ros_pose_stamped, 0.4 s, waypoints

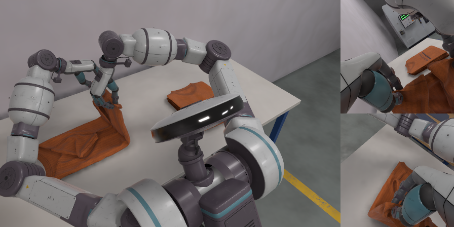R 644 22 1065, 0 -34 -94, -2 94 -34, 1, tips 22 49 152, 31 70 154, 5 71 154. L 809 24 1062, 1 -35 -94, -2 94 -35, 0, tips 22 -50 151, 30 -71 154, 6 -70 154. Base. Camera -195 379 1792, 59 -47 -66, -59 -80 4
right_pose: {position: {x: 0.6435, y: 0.0219, z: 1.0648}, orientation: {x: 0.009, y: -0.985, z: 0.175, w: 0.001}}
right_gripper: {position: 0.0011}
right_thumb: {thumb_x: 0.0219, thumb_y: 0.0489, thumb_z: 0.1516}
right_index: {index_x: 0.0305, index_y: 0.0701, index_z: 0.1536}
right_middle: {middle_x: 0.0054, middle_y: 0.0707, middle_z: 0.1537}
left_pose: {position: {x: 0.8093, y: 0.0236, z: 1.0620}, orientation: {x: -0.009, y: 0.984, z: -0.180, w: 0.005}}
left_gripper: {position: 0.0002}
left_thumb: {thumb_x: 0.0224, thumb_y: -0.0498, thumb_z: 0.1514}
left_index: {index_x: 0.0304, index_y: -0.0713, index_z: 0.1544}
left_middle: {middle_x: 0.0062, middle_y: -0.0695, middle_z: 0.1539}
base: {forward: 0.0000, left: 0.0000, turn_left: 0.000}

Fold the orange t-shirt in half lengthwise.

right_pose: {position: {x: 0.6439, y: 0.0278, z: 1.0658}, orientation: {x: 0.009, y: -0.984, z: 0.179, w: 0.001}}
right_gripper: {position: 0.0000}
right_thumb: {thumb_x: 0.0239, thumb_y: 0.0693, thumb_z: 0.1434}
right_index: {index_x: 0.0297, index_y: 0.0567, index_z: 0.1486}
right_middle: {middle_x: 0.0059, middle_y: 0.0639, middle_z: 0.1506}
left_pose: {position: {x: 0.8096, y: 0.0296, z: 1.0630}, orientation: {x: -0.010, y: 0.983, z: -0.181, w: 0.003}}
left_gripper: {position: 0.0000}
left_thumb: {thumb_x: 0.0245, thumb_y: -0.0697, thumb_z: 0.1434}
left_index: {index_x: 0.0295, index_y: -0.0556, index_z: 0.1481}
left_middle: {middle_x: 0.0060, middle_y: -0.0630, middle_z: 0.1507}
base: {forward: 0.0001, left: 0.0000, turn_left: 0.000}
